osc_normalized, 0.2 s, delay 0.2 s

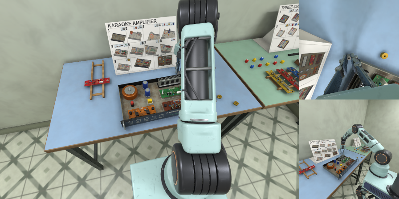R 610 -203 32, 0 1 -100, -76 -65 0, 14. Base. Camera -8 120 644, 58 -12 -81, -21 -98 0

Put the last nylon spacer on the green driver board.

[-0.056, 0.112, 0.203, 0.005, -0.008, -0.146, 1.00, 0.000, 0.000, 0.000]
